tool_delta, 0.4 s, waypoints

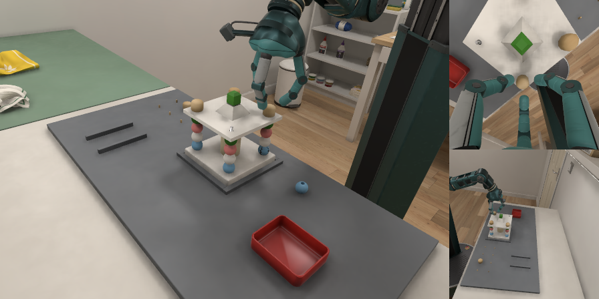R 102 257 577, 0 100 1, 55 0 84, 39, tips 0 -28 152, 24 14 152, -24 14 152. Base. Camera 429, 3 56 83, 100 -5 0

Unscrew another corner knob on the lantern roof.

R496498518500500501482t500508499i492496499m508496499 B500500500
